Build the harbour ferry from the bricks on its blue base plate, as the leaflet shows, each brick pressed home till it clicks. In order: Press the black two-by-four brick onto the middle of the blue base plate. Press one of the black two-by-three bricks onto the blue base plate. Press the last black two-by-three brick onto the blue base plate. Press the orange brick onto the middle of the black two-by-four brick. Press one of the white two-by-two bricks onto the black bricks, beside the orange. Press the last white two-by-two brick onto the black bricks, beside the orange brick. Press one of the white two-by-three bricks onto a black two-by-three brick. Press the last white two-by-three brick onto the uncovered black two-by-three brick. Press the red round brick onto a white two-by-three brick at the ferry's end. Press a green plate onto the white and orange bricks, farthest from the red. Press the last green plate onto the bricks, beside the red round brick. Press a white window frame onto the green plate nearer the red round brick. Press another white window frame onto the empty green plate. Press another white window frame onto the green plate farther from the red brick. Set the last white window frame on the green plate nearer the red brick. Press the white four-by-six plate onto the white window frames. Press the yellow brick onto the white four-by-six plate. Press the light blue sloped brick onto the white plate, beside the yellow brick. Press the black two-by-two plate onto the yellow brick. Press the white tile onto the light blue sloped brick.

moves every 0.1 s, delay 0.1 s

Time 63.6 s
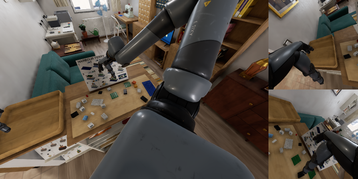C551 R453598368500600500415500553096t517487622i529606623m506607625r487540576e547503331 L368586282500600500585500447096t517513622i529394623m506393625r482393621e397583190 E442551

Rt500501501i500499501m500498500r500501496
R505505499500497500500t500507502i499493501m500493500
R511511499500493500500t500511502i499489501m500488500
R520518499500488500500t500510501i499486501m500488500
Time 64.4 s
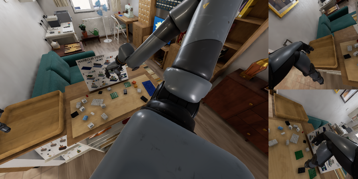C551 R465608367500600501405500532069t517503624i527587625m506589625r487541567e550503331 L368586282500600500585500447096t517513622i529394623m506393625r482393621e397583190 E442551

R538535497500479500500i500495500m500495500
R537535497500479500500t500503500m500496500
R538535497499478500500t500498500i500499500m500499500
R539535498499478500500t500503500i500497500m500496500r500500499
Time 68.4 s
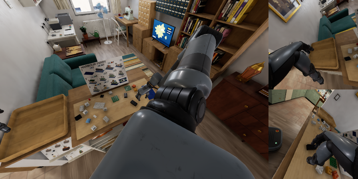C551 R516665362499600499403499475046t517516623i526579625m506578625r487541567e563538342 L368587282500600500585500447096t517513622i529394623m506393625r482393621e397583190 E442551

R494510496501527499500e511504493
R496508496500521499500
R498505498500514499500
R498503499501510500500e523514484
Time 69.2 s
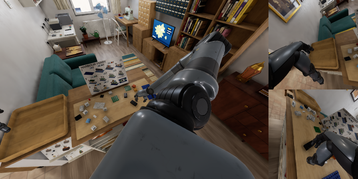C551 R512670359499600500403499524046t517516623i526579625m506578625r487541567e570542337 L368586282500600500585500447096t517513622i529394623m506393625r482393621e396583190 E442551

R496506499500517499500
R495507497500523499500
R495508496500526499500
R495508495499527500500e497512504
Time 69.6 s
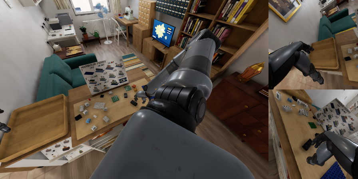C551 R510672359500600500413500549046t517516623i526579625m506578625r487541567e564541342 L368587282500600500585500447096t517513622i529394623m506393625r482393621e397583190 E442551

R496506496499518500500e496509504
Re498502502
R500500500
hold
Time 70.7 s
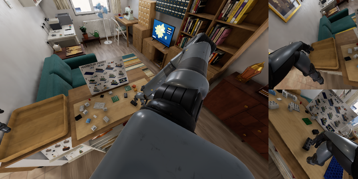C551 R509675358500600500425500566046t517516623i526579625m506578625r487541567e563545343 L368587282500600500585500447096t517513622i529394623m506393625r482393621e397583190 E442551

Re499499500 L500503500e500504500
Re497498501 L500508500e500509500
Re494497501 L500513500e500513500
Re491496501 L500516500e499516500
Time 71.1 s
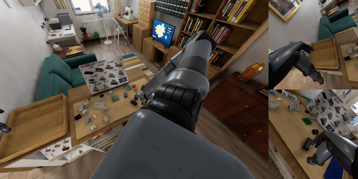C551 R509672358500600500425500566046t517516623i526579625m506578625r487541567e563542343 L368587282500600500585500447096t517513622i529394623m506393625r482393621e397582190 E442551

Re489496501 L500518500e499518500
Re488495501 L500517500e500518500
Re488496501 L500516500e500517500
R500500500e489497500 L500516500e500516500
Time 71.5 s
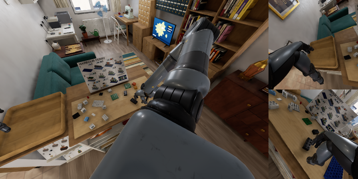C551 R509664358500600500425500566046t517516623i526579625m506578625r487541567e558533344 L368586282500600500585500447096t517513622i529394623m506393625r482393621e397582190 E442551

Re490498499 L500513500e500514500
R500501499 L500508499e500509500
L500504499
hold
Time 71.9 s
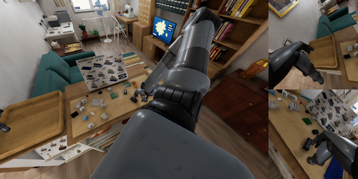C551 R509659358500600500425500566046t517516623i526579625m506578625r487541567e555527343 L368586282500600500585500447096t517513622i529394623m506393625r482393621e397583190 E442551

hold
hold
R500498500 L500499500
R500493500e499492500 L500493500e500493501
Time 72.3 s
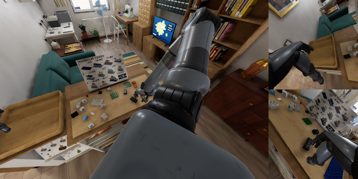C551 R509659358500600500425500566046t517516623i526579625m506578625r487541567e554527343 L368587282500600500585500447096t517513622i529394623m506393625r482393621e397583190 E442551

R500484500e499484500 L500484500e500484501
R501477500e499477500 L500477500e500478501
R501475500e498474500 L501474500e499476501
R500476500e498475500 L500475499e499477501
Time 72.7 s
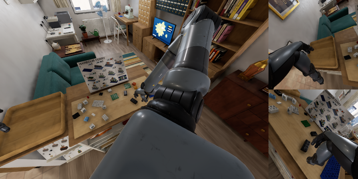C551 R509658358500600500425500566046t517516623i526579625m506578625r487541567e554527343 L368586282500600500585500447096t517513622i529394623m506393625r482393621e397584191 E442551

R500479500e500480500 L500479499e500479500
R500486500e505488501 L500487500e501484498
R500495500
L500500500
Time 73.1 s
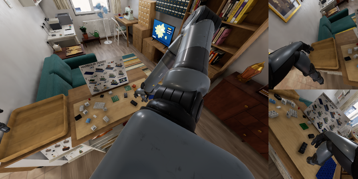C551 R509659358500600500425500566046t517516623i526579625m506578625r487541567e554527343 L368586282500600500585500447096t517513622i529394623m506393625r482393621e397583191 E442551

hold
hold
hold
L500500500
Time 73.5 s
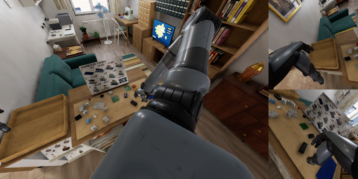C551 R509659358500600500425500566046t517516623i526579625m506578625r487541567e554527343 L368587282500600500585500447096t517513622i529394623m506393625r482393621e397583190 E442551

R500499500e496498500 L500503500e500503500
Re492497499 L501508500e500508500
Re489497498 L500512500e500513500
Re488496496 L499515500e500516500
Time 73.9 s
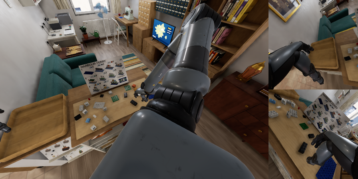C551 R509657358500600500425500566046t517516623i526579625m506578625r487541567e553524343 L368587282500600500585500447096t517513622i529394623m506393625r482393621e397582190 E442551

R500499499e487496495 L499517500e500517500
Re487497493 L500518499e500518500
Re488498492 L500517499e500518500
R500501500e489499492 L501516500e500517500
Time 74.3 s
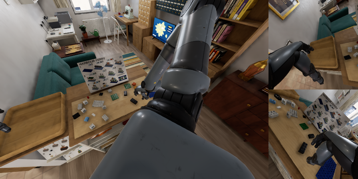C551 R509649358500600500425500566046t517516623i526579625m506578625r487541567e548515341 L368587282500600500585500447096t517513622i529394623m506393625r482393621e397582190 E442551

Re492500494 L500513500e500513500
R500501500e495500495 L500509500e500509500
L500504500
hold
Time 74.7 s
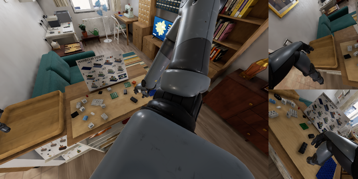C551 R509644358500600500425500566046t517516623i526579625m506578625r487541567e544509338 L368586282500600500585500447096t517513622i529394623m506393625r482393621e397582190 E442551

hold
hold
R500500500
hold
R500496500e500496500 L500497500e500497500
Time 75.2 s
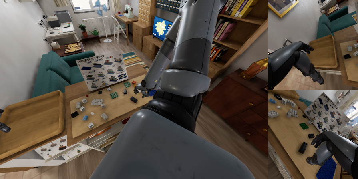C551 R509644358500600500425500566046t517516623i526579625m506578625r487541567e544510338 L368586282500600500585500447096t517513622i529394623m506393625r482393621e397583190 E442551

R500489500e500489500 L500490500e500490500
R500481500e499481500 L500481499e500482500
R500476500e499476499 L500475499e500478501
R500474499e499474498 L501474500e499476501
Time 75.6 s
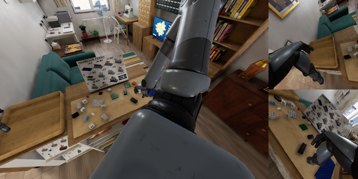C551 R509644358500600500425500566046t517516623i526579625m506578625r487541567e544509338 L368586282500600500585500447096t517513622i529394623m506393625r482393621e397583190 E442551

R500477499e499477499 L500477500e499477500
R500482500e501482502 L500482500e500480499
R500491500e503491503 L500490500e501488498
hold
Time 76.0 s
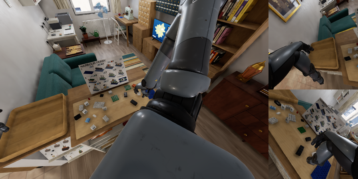C551 R509643358500600500425500566046t517516623i526579625m506578625r487541567e543509338 L368586282500600500585500447096t517513622i529394623m506393625r482393621e396582191 E442551

hold
hold
R500499500
hold
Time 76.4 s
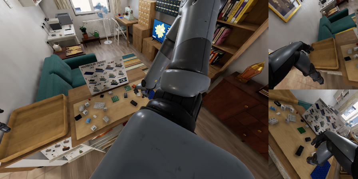C551 R509644358500600500425500566046t517516623i526579625m506578625r487541567e544510338 L368586282500600500585500447096t517513622i529394623m506393625r482393621e397583190 E442551

R500503500 L500503500
R500510500e500510501 L500510500e501510500
R501519500e500518500 L500519500e501519499
R500524500e501524501 L500525500e500524499
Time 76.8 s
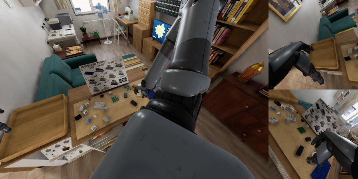C551 R509645358500600500425500566046t517516623i526579625m506578625r487541567e544510339 L368587282500600500585500447096t517513622i529394623m506393625r482393621e397583190 E442551

R499525500e502525502 L500526500e501523499
R500523500e501523501 L500523500e501522499
R501518500e498517498 L500517500e499519501
R500509500e496509496 L500509500e498514502
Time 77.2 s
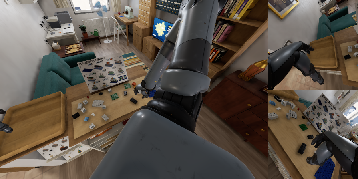C551 R509646358500600500425500566046t517516623i526579625m506578625r487541567e545512339 L368588282500600500585500447096t517513622i529394623m506393625r482393621e397584190 E442551

hold
L500500499
hold
hold
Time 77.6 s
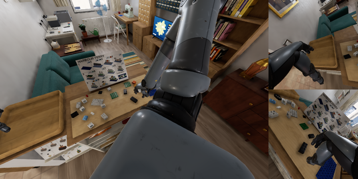C551 R509644358500600500425500566046t517516623i526579625m506578625r487541567e544509338 L368586282500600500585500447096t517513622i529394623m506393625r482393621e397583190 E442551

hold
R500498500 L500497500
R500491500e500491500 L500490500e500491500
R500482499e500482500 L500482500e500482500
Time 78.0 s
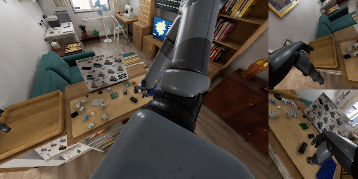C551 R509644358500600500425500566046t517516623i526579625m506578625r487541567e544509338 L368586282500600500585500447096t517513622i529394623m506393625r482393621e397583190 E442551

R500476499e499476499 L500476499e500477500
R501474499e498474497 L500474499e499477501
R500476500e499476498 L500476500e499478501
R500482500e501482501 L500482500e500480500
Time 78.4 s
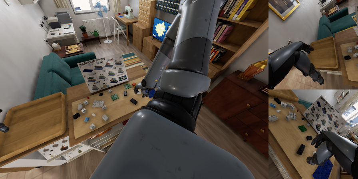C551 R509643358500600500425500566046t517516623i526579625m506578625r487541567e543508337 L368585282500600500585500447096t517513622i529394623m506393625r482393621e396582191 E442551

R500490500e504490505 L500490500e502485498
hold
hold
hold
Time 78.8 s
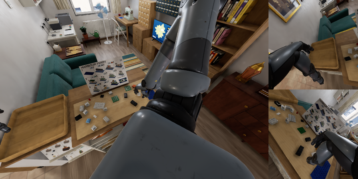C551 R509645358500600500425500566046t517516623i526579625m506578625r487541567e544510339 L368587282500600500585500447096t517513622i529394623m506393625r482393621e397583190 E442551

hold
R500499500
R499500499
R496502497498498500500
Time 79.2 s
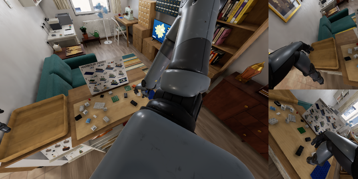C551 R509644358500600500425500566046t517516623i526579625m506578625r487541567e544510338 L368587282500600500585500447096t517513622i529394623m506393625r482393621e397583190 E442551

R489505492496494501500
R480507486494490502500
R472509479493485503500
R466509474491481504500
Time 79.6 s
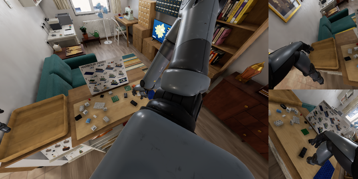C551 R504646354499600495420502560046t517516623i526579625m506578625r487541567e545512339 L368587282500600500585500447096t517513622i529394623m506393625r482393621e397583190 E442551

R462507471491477506500
R459504469491474507500
R458500469492471508500
R459496471495469509500
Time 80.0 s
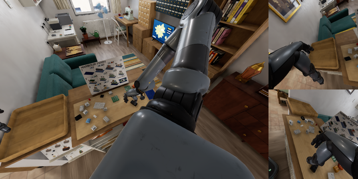C551 R489650341496598481405502530046t517516623i526579625m506578625r487541567e551522343 L368587282500600500585500447096t517513622i529394623m506393625r482393621e397583190 E442551

R461491476498468510500
R466488483500468510500e519545501
R472485493503469511500e520550497
R481485503506471510500e520550494
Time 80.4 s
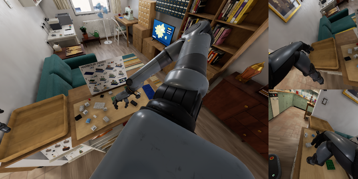C551 R473646331494596474402490484046t517516623i526579625m506578625r487541567e559539345 L368587282500600500585500447096t517513622i529394623m506393625r482393621e397583190 E442551

R489485512508473509500e517550490
R498487521510477507500e514548487
R507489528511480505500e513544484
R515492532511483502500e510543482
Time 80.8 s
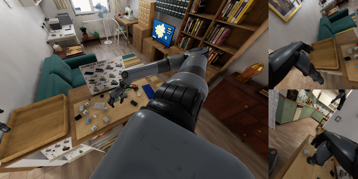C551 R467640336490598482418482445046t517516623i526579625m506578625r487541567e567559340 L368586282500600500585500447096t517513622i529394623m506393625r482393621e397583190 E442551

R522495533510487500500e507540481
R528498532509490498500e506537479
R533500529507492497500e504533479
R535502525505494496500e502529481
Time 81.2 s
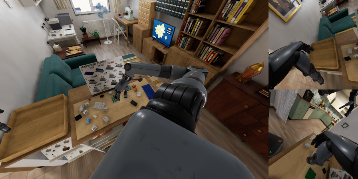C551 R476638350491599495432490428046t517515623i526579625m506578625r487541567e571577332 L368587282500600500585500447096t517513622i529394623m506393625r482393621e397583190 E442551

R535503520504496495500e500524483
R532503515502497495500e500519485
R527503511501498495500e499515488
R520503507501498496500e499511491 L500500500
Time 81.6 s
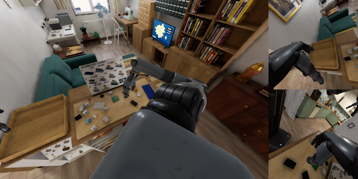C551 R491639359496600500437497423046t517515623i526579625m506578625r487541567e572588324 L368586282500600500585500447096t517513622i529394623m506393625r482393621e397583190 E442551

R513502503e499506495
Re500502498
R501500500500500499500
hold
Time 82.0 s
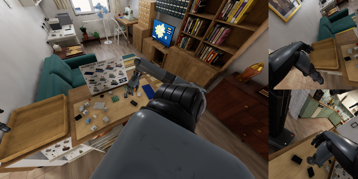C551 R497640361499600500438500421046t517515623i526579625m506578625r487541567e572591320 L368586282500600500585500447096t517513622i529394623m506393625r482393621e397583190 E442551

hold
hold
R500503500 L500503500
R500509500e499510500 L500509500e500509500
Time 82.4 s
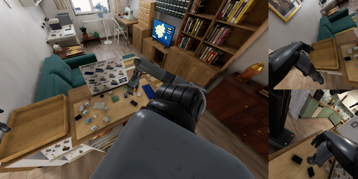C551 R497640361500600500438500421046t517515623i526579625m506578625r487541567e572591321 L368586282500600500585500447096t517513622i529394623m506393625r482393621e397583190 E442551

R500518499e499519500 L500518500e500518500
R499524499e500523500 L500524500e500523499
R499525500e500522500 L500525500e501523498
R500524501e499521500 L500524500e501522499
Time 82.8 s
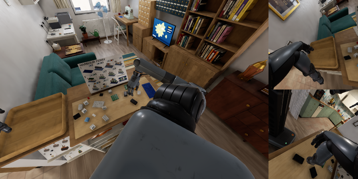C551 R497641361500600500438500421046t517515623i526579625m506578625r487541567e571590321 L368588282500600500585500447096t517513622i529394623m506393625r482393621e397582190 E442551

R501519500e500520500 L500519499e500520500
R501510499e501516501 L500510499e498515502
hold
hold
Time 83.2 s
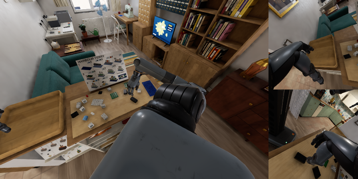C551 R497640361500600500438500421046t517515623i526579625m506578625r487541567e571590321 L368586282500600500585500447096t517513622i529394623m506393625r482393621e397582190 E442551

L500500500
hold
hold
R500505500
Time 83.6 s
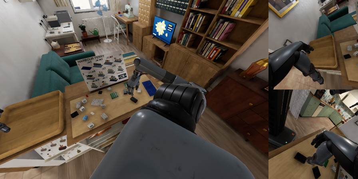C551 R497639361500600500438500421046t517515623i526579625m506578625r487541567e572591321 L368586282500600500585500447096t517513622i529394623m506393625r482393621e397583190 E442551

R500511500
R500520501
R500528501
R500531501
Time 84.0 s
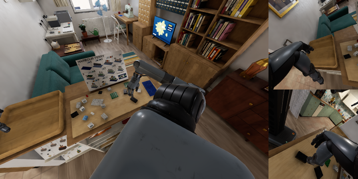C551 R497646362500600500438500421046t517515623i526579625m506578625r487541567e571592321 L368586282500600500585500447096t517513622i529394623m506393625r482393621e397583190 E442551

R500530500
R500524500
R500518500
R501511500500500500500
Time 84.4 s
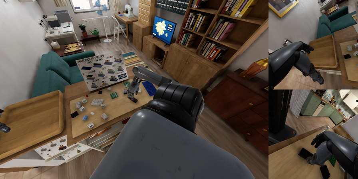C551 R497657362500600500438500421046t517515623i526579625m506578625r487541567e568595320 L368586282500600500585500447096t517513622i529394623m506393625r482393621e397583190 E442551

hold
hold
hold
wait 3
R499508499
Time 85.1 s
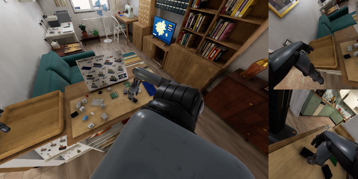C551 R497659362500600500438500422046t517515623i526579625m506578625r487541567e568596320 L368586282500600500585500447096t517513622i529394623m506393625r482393621e397583190 E442551

R498516499
R499519499
R500516500
R500512500
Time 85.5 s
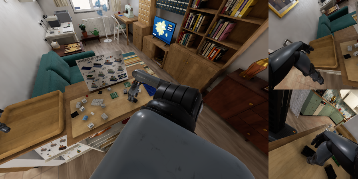C551 R497666361500600500438500421046t517515623i526579625m506578625r487541567e566598319 L368586282500600500585500447096t517513622i529394623m506393625r482393621e397583190 E442551

R500508500
R500504500
hold
hold
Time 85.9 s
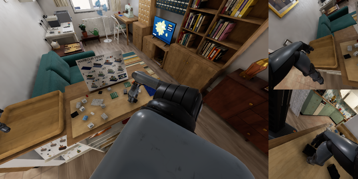C551 R497669362500600500438500421046t517515623i526579625m506578625r487541567e565599319 L368586282500600500585500447096t517513622i529394623m506393625r482393621e397583190 E442551

Rt500503500i500497500m500497500
Rt500505500i500495500m500495500
Rm500495500
Rt500504500i500495500m500495500
Rt500504500i500495500m500495500
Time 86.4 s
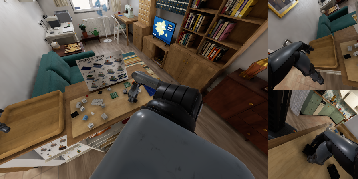C551 R497669362500600500438500421037t517520623i526574625m506573625r487541567e565599319 L368586282500600500585500447096t517513622i529394623m506393625r482393621e397583190 E442551

Ri500495500m500495500
Rt500503500i500495500m500495500
Rt500504500i500495500m500495500
Rt500499500i500495500m500500499
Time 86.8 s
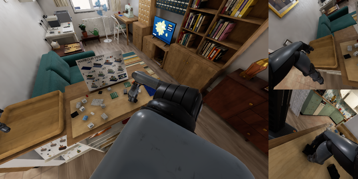C551 R497669362500600500438500421029t517522624i525569625m506568625r487541567e565599319 L368586282500600500585500447096t517513622i529394623m506393625r482393621e397583190 E442551

Rt500503499i500498499m500498499r500500499
Rt500511498i500496499m500495498r500500497
Rt501519496i500494498m500492498
Rt502519495i499492498m500492497r500500497
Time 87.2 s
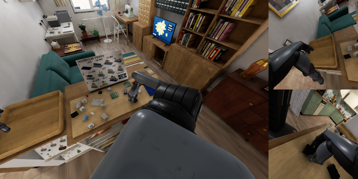C551 R497669362500600500438500421027t517523623i525567625m506567624r487541565e565599319 L368586282500600500585500447096t517513622i529394623m506393625r482393621e397583190 E442551

Rt502519496i499491498m500490497r500500497
Ri499490498r500500497
Rr500500497
Rt502518495r500500497
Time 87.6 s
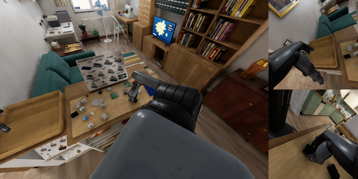C551 R497669362500600500438500422026t517524624i525567625m506567625r487541562e565599319 L368586282500600500585500447096t517513622i529394623m506393625r482393621e397583190 E442551

R500499500
R500493500r500501497
R502487502500501500500
R510482508500504500500
